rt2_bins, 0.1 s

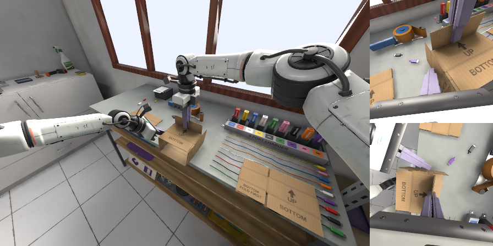R 594 -71 123, 0 0 -100, 77 -64 0, 2. L 628 19 44, 37 -61 -70, -86 -51 -1, 0. Base. Head -7 38. Camera 154 -10 478, 78 -9 -61, -12 -99 0

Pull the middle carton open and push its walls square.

0 128 128 128 128 127 128 255 128 128 128 128 128 128 254 128 128 128 128 128
